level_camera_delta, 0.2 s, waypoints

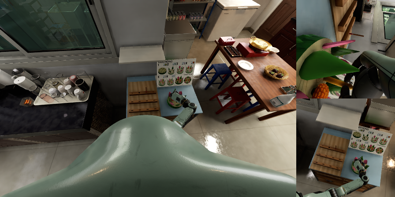R 289 853 558, 25 48 84, -95 -2 30, 3, tips 22 39 129, 24 69 131, 8 54 76, -14 51 68. Camera 952, 0 86 50, 100 0 0

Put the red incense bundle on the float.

R500500500500500500510t500493501i499509500m500499506r500498506
